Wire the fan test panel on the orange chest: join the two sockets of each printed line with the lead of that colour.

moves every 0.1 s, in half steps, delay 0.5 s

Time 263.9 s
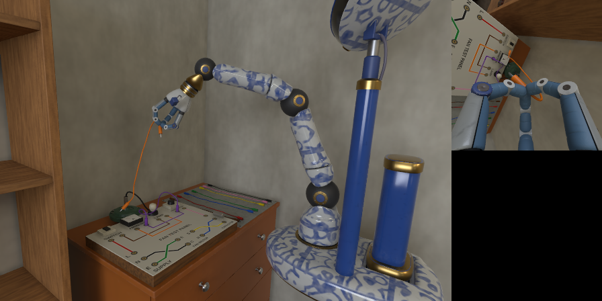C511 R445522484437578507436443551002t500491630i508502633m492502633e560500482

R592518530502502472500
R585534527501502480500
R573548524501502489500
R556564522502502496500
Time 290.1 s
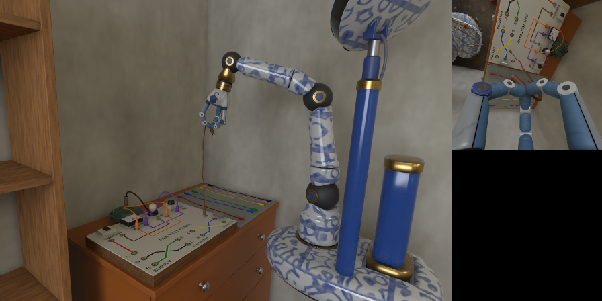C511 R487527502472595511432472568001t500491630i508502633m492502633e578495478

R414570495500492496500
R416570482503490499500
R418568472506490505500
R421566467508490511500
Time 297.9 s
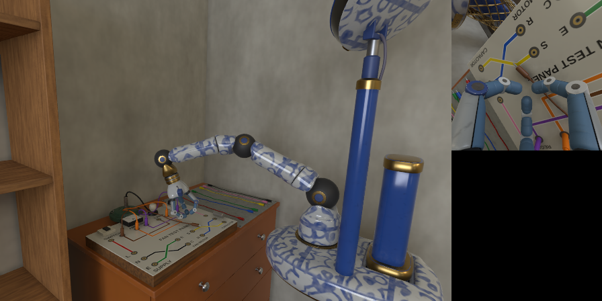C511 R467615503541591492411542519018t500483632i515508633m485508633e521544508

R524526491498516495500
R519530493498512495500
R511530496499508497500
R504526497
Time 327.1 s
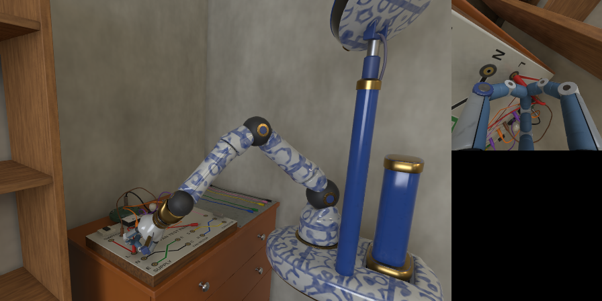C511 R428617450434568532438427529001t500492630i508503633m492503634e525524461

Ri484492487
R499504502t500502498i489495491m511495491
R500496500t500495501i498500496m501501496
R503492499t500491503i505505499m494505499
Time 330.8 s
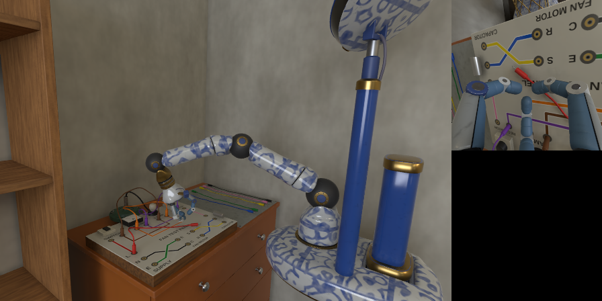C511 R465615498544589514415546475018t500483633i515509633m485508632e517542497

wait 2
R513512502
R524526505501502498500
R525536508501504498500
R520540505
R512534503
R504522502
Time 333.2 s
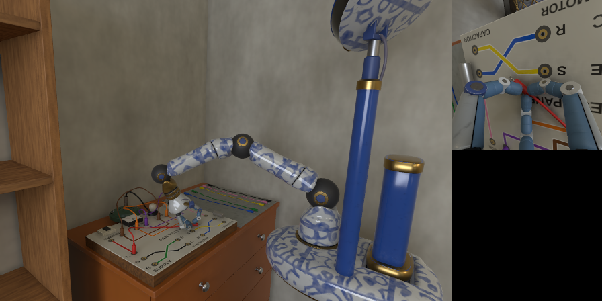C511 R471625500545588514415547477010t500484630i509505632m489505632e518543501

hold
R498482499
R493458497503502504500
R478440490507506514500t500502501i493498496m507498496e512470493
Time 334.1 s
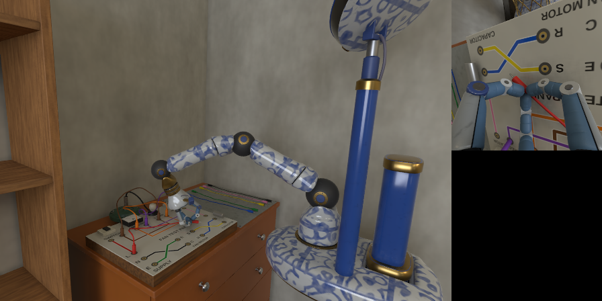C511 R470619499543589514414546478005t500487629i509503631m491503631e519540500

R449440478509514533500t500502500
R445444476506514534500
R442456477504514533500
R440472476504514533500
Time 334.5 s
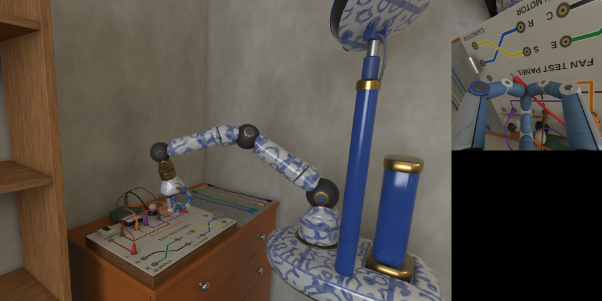C511 R459605494524595518404526489005t500488630i509503632m491504632e522533496

R437484474503512535500
R432490474503512535500
R432494474503514535500
R433496473501514536500
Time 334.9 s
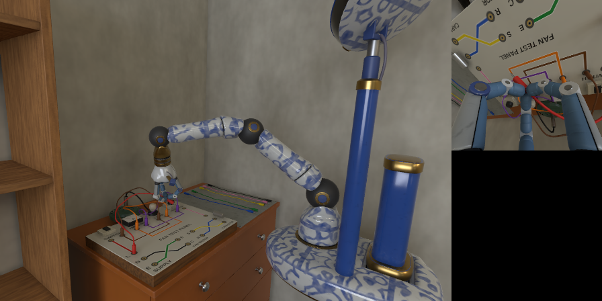C511 R446592489502598522400502501004t500488630i509503633m491504632e524527490

R433496473501512536500
R432498474499512535500e488514483
R432498474498512537500e487516485
R432498474498510537500e488516479
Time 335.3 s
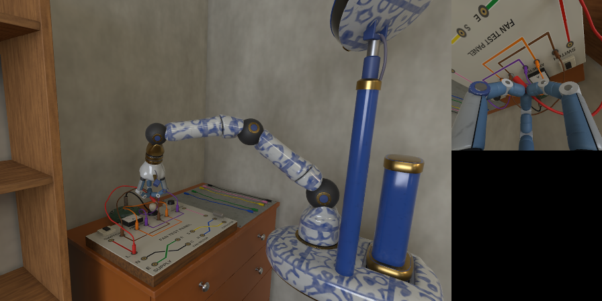C511 R431589484480595525403477511004t500488630i509504633m491504632e523527485

R432496474498510537500
R435504474496510536500
R457536475497508530500
R479568474498506523500
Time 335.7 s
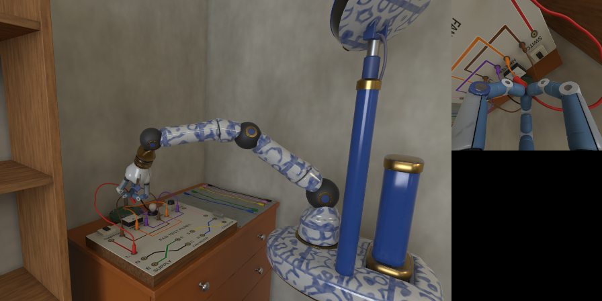C511 R415588478459587528414453521004t500488630i509504633m491504632e520530480

R502588481498502513500
R517594488
R516578494
R508554497
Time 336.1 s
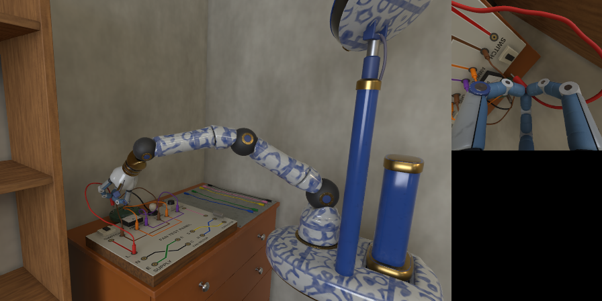C511 R401588473440574531431433528004t500488630i509504633m491504632e517535474

R504528500
R502508501
hold
hold
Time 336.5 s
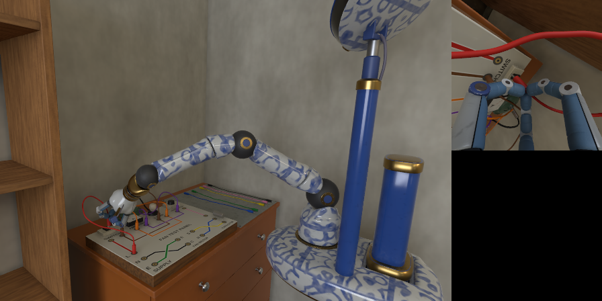C511 R401606469435570531437428530004t500488630i509504633m491504632e516536470

hold
R503506499499500502500
R504512495
R504512495497500501500
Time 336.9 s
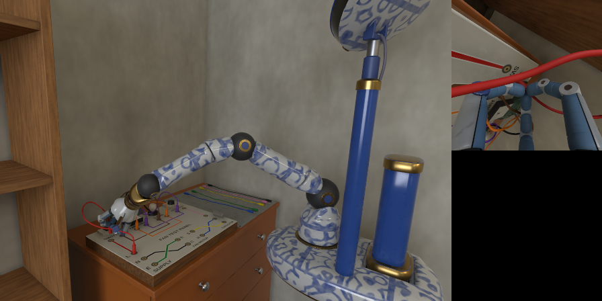C511 R401611469435569531437428530004t500488630i509504633m491504632e515538469

R503512499
R498512508
R495512511e493510510
R495508506e496508509
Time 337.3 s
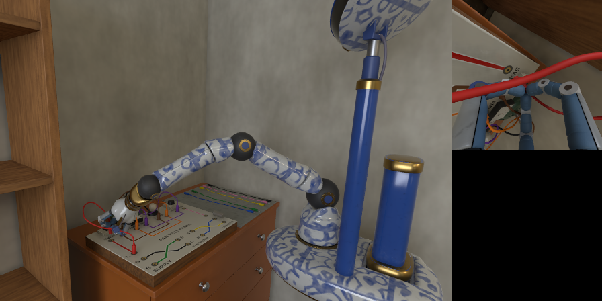C511 R402612469435569531438428530004t500488630i509504633m491504632e515538469

R499506502e496506503
hold
hold
hold
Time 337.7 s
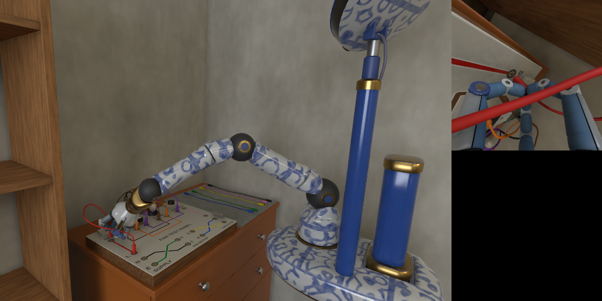C511 R402615469435569530438428531004t500488630i509504633m491504632e515539469

R503504499t500505498i488494491m512494491
R505506498t500506497i486493489m514493489
R505512498t500506497
R503516499i485494489m515494489
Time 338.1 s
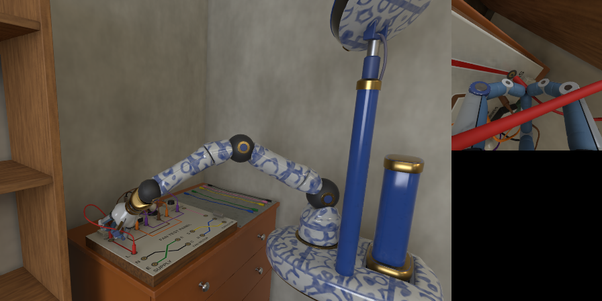C511 R401616470435569530438428531004t500488630i508504633m491504633e514540470

R501520498500500500500
R501524498t500504498
R500522500t500504498
hold
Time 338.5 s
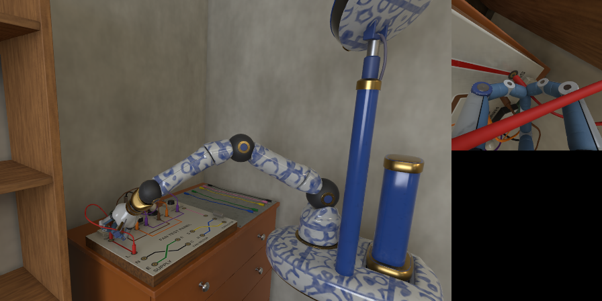C511 R402616470435569530438428531002t500491629i508502632m491502632e514539470

Ri484492489
Rt500504498m515492489
hold
hold
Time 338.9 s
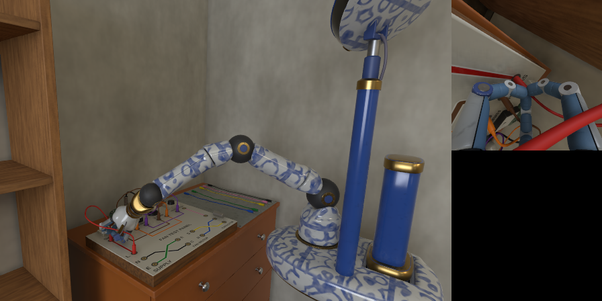C511 R402618469434569530439427531001t500492629i508503632m492503632e514540469

R499510502t500502498i487493490m513493490
R499502502t500497501i495498495m505498495
R502496501t500492503i504503499m496503499
R507492499t500491503i506505500m494505500
R518480495t500492503i506506501m493506501
R528468489t500497501i504503501m496503501
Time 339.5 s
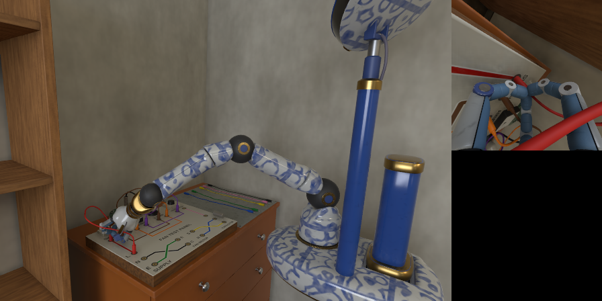C511 R402618469434569530439427531001t500493629i508504633m492504633e514540469

R540452481
R556434476
R564426491494500493500
R567428517489502481500
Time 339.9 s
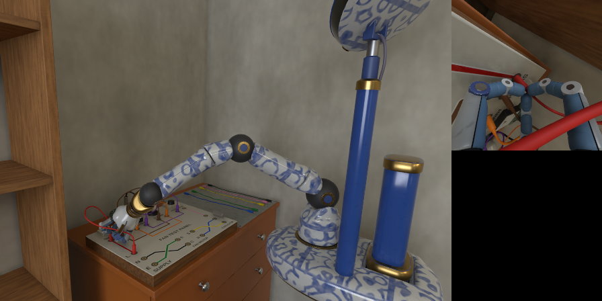C511 R403618469435569531438428531010t500486631i511506632m489506631e514539469

R569446546489502477500
R573472566488502479500
R575490575489502481500
R577496581488502483500
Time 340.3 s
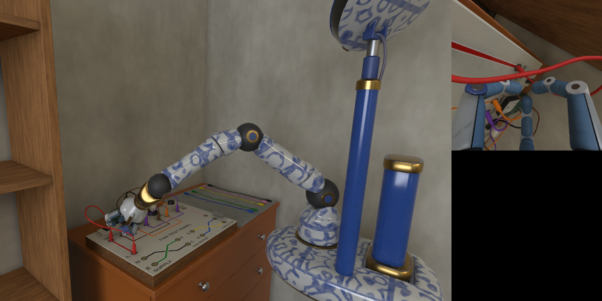C511 R411607465434569530438427531018t500483632i515509633m485509632e522527468

R576500578490502484500e551472555
R576502578491502482500
R577502581491502482500
R578500579490502484500
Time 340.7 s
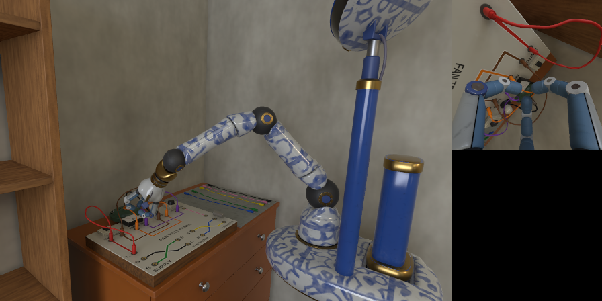C511 R427597473444579525430439537018t500483632i515509633m485509632e534515478

R579500580490502484500
R577502581493502483500
R577502581493502483500
R576500578490502484500
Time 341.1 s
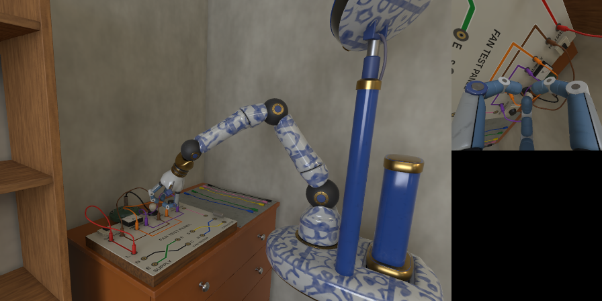C511 R444597490454587519424450542018t500483632i515509633m485509632e545508489

R576500578490502484500
R577502581492502485500e536500531
R576502578492500485500e534502532
R576502578493502483500e528504529
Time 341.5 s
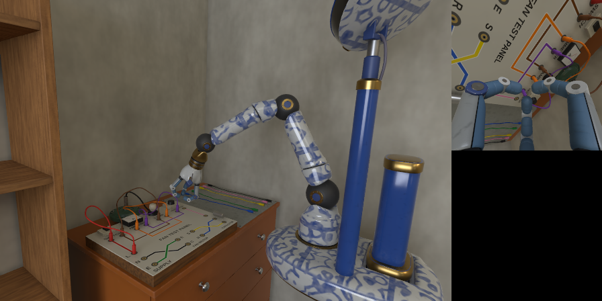C511 R462597507464592514420462546018t500483632i515509633m485509632e557504496

R576500578493502483500
R576502578492502485500
R576502578492502485500
R576502578493502483500
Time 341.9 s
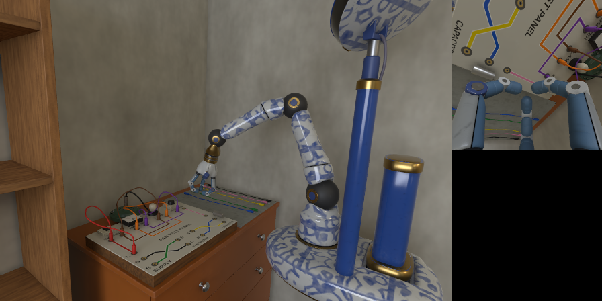C511 R479598524475596508417474549018t500483632i515509633m485509632e566503502

R575502575493502483500
R577502576493502483500
R576502578493502483500
R576502578494502484500
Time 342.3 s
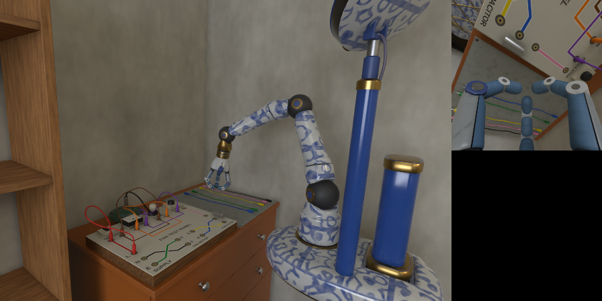C511 R496598540485599502415487551018t500483632i515509633m485509632e572503508

R576502578493502486500e514528544
R575502575493502486500e513532548
R574504577494502484500
R576504578493502483500
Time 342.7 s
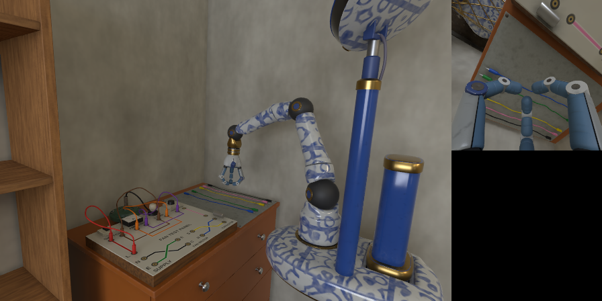C511 R514598557497600495415500552018t500483632i515509633m485509632e576507515

R575508575493502483500
R573516575494500484500
R564538566495500482500
R553566556493502481500
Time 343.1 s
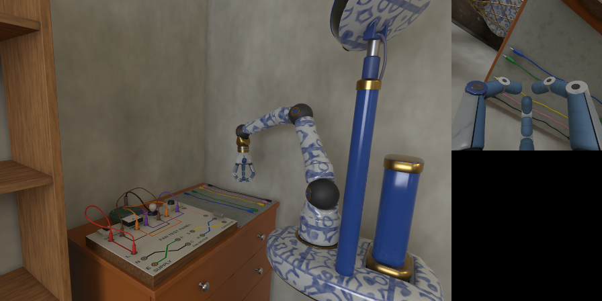C511 R531599574508599489416512553018t500483632i515509633m485509632e579513524

R540584546494502484500
R531592537496500485500
R523578526497500488500
R516558518498500490500e492554525
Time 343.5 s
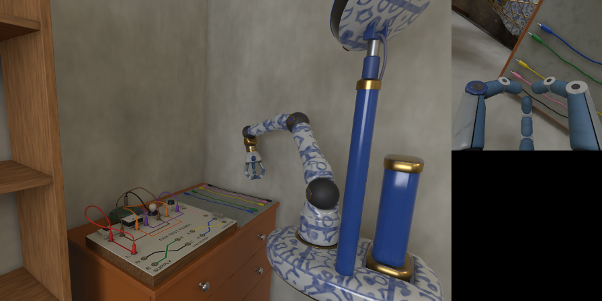C511 R548600591519597483419526553018t500483632i515509633m485509632e579522535

R509534509498500495500e498532514
R503514504e498512504
hold
hold
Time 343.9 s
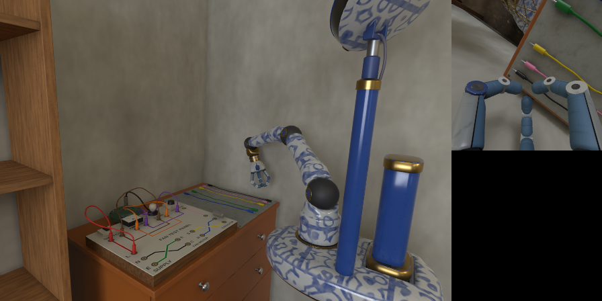C511 R559617601531592477424538552018t500483632i515509633m485509632e575538546

R501502498
R510512494500502496500
R518524486497502492500
R518532484496502494500
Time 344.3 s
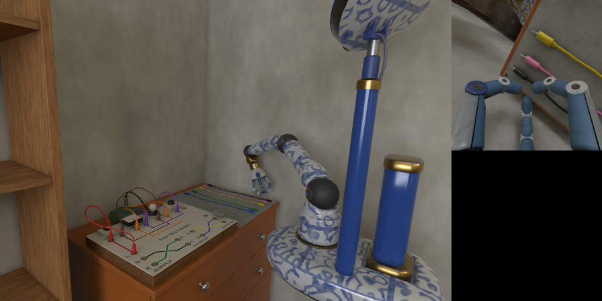C511 R561625604535590475426543552018t500483632i515509633m485509632e574547549

R518534486
R513528491502500501500
R506520496503500504500
R501514498
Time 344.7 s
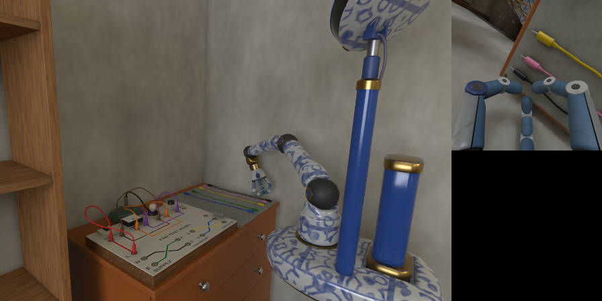C511 R562627603536590475427544552018t500483632i515509633m485509632e574546549

Rt500503501i498500501m502499500
Rt500504501i497499501m504498500
Ri497499501m504498500
R502512501t500504501i496499501m504497500
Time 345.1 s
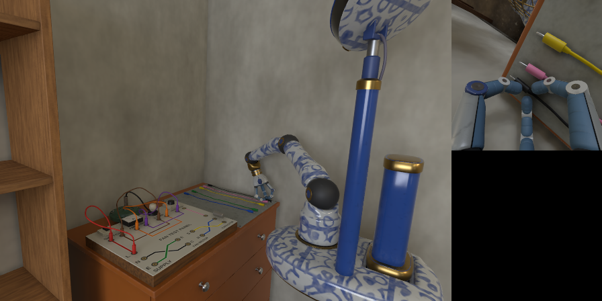C511 R566633600538589474428546552018t500483632i515508632m485509632e576547550

Ri496499501m504497500
Ri496498500m500499500
Rt500503501i499501500m500500499
Rt500503501
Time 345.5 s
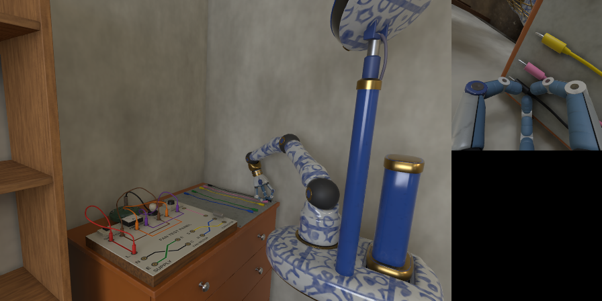C511 R566634600536590474428545553015t500483632i513507632m487508633e576546550

Rt500502502
hold
Rt500501503i499501500
hold
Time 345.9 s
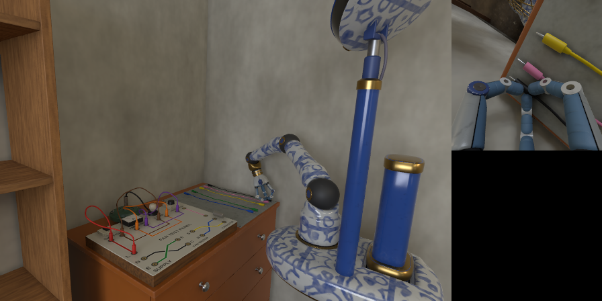C511 R566634600537589474428545553009t500486631i511505633m489506634e576546550

Rt500501503
hold
hold
Rt500497502i497500498m502499498
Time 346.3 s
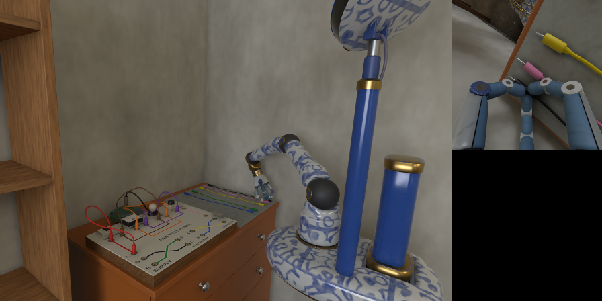C511 R566634600537589474428545553008t500489630i511505633m489506633e576546550

Rt500499501i494498496m505497496
Rt500501501i491497495m508496495
hold
hold
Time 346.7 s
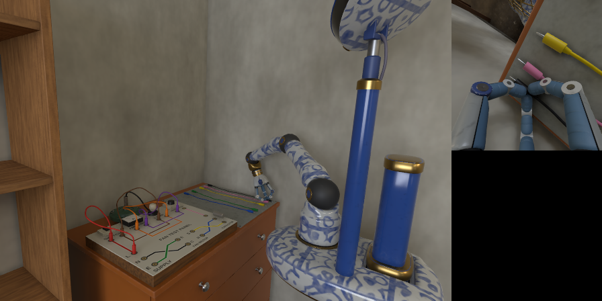C511 R566633600537589474428545553007t500490629i511505633m489506633e576546550

R503478499502500501500
R501440498505500503500
R503402495515498511500i493498495
R506382492524498520500t500502500i493497496m507497496
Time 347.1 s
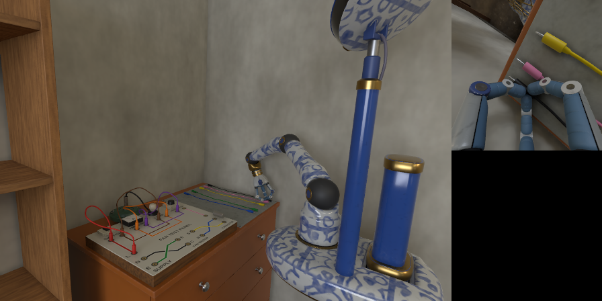C511 R566634600536590474428545553007t500489628i511504632m489506632e576546550

R510374489529498523500e558388421
R510370489529498523500
R510372489528498525500i492497495
R510372489528498525500m508497495
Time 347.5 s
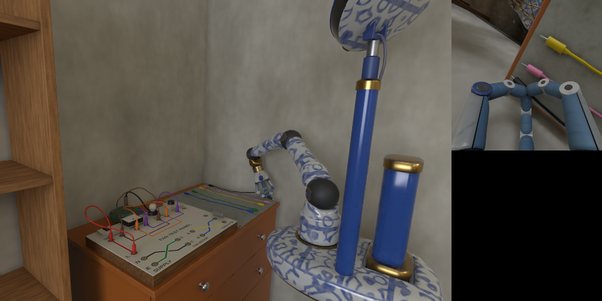C511 R566625600534591477426541554003t500491629i509503632m491504632e577542548

R510372489530498525500t500502499
R506374492530496525500
R496378498530496525500
R480388510530498525500
